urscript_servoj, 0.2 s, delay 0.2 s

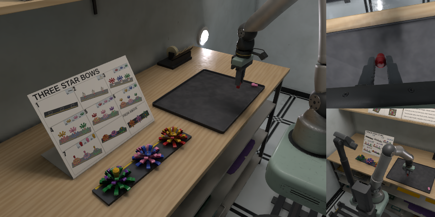R joints 46 16 20 124 -9 41 -15, 394 -191 930, 0 -1 -100, 8 100 -1, 19. Torso joints 494. Camera 50 863 1455, 49 -68 -53, -81 -59 0
servoj([0.8031, 0.2842, 0.3527, 2.1577, -0.1597, 0.7229, -0.2651])
rq_move(210)
set_torso([0.494])

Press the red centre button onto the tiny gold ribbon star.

servoj([0.6080, 0.2553, 0.4002, 2.2023, -0.1574, 0.7125, -0.0221])
rq_move(254)
